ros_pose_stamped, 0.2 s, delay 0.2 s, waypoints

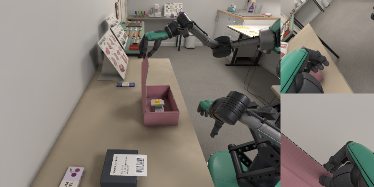R 699 -19 292, 39 8 -92, 86 32 40, 0, tips 15 35 125, 22 49 125, 4 51 123, -13 48 122, -28 49 109. L 404 222 146, 1 -17 -99, -4 99 -17, 72, tips 15 -3 124, 21 -90 125, 4 -90 125, -13 -91 122, -28 -92 108. Base. Camera 558 704 560, 18 -82 -55, -98 -22 0
right_pose: {position: {x: 0.6988, y: -0.0189, z: 0.2922}, orientation: {x: 0.563, y: 0.801, z: 0.149, w: 0.139}}
right_gripper: {position: 0.0000}
right_thumb: {thumb_x: 0.0153, thumb_y: 0.0355, thumb_z: 0.1250}
right_index: {index_x: 0.0217, index_y: 0.0494, index_z: 0.1254}
right_middle: {middle_x: 0.0042, middle_y: 0.0506, middle_z: 0.1230}
right_ring: {ring_x: -0.0126, ring_y: 0.0476, ring_z: 0.1220}
right_little: {little_x: -0.0276, little_y: 0.0495, little_z: 0.1095}
left_pose: {position: {x: 0.4043, y: 0.2216, z: 0.1461}, orientation: {x: -0.019, y: 0.996, z: -0.084, w: 0.002}}
left_gripper: {position: 0.0719}
left_thumb: {thumb_x: 0.0146, thumb_y: -0.0031, thumb_z: 0.1242}
left_index: {index_x: 0.0214, index_y: -0.0901, index_z: 0.1252}
left_middle: {middle_x: 0.0037, middle_y: -0.0899, middle_z: 0.1251}
left_ring: {ring_x: -0.0127, ring_y: -0.0910, ring_z: 0.1219}
left_little: {little_x: -0.0276, little_y: -0.0922, little_z: 0.1082}
base: {forward: 0.0000, left: 0.0000, turn_left: 0.000}

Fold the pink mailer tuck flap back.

right_pose: {position: {x: 0.6949, y: -0.0200, z: 0.2892}, orientation: {x: 0.559, y: 0.795, z: 0.174, w: 0.160}}
right_thumb: {thumb_x: 0.0173, thumb_y: 0.0570, thumb_z: 0.1171}
right_index: {index_x: 0.0197, index_y: 0.0401, index_z: 0.1218}
right_middle: {middle_x: 0.0043, middle_y: 0.0509, middle_z: 0.1233}
right_ring: {ring_x: -0.0119, ring_y: 0.0443, ring_z: 0.1202}
right_little: {little_x: -0.0266, little_y: 0.0475, little_z: 0.1085}
left_pose: {position: {x: 0.4047, y: 0.2211, z: 0.1453}, orientation: {x: -0.019, y: 0.996, z: -0.084, w: 0.002}}
left_gripper: {position: 0.0721}
left_thumb: {thumb_x: 0.0146, thumb_y: -0.0034, thumb_z: 0.1242}
left_index: {index_x: 0.0213, index_y: -0.0895, index_z: 0.1252}
left_middle: {middle_x: 0.0037, middle_y: -0.0898, middle_z: 0.1251}
left_ring: {ring_x: -0.0126, ring_y: -0.0912, ring_z: 0.1218}
left_little: {little_x: -0.0276, little_y: -0.0929, little_z: 0.1078}
base: {forward: -0.0002, left: 0.0002, turn_left: 0.000}
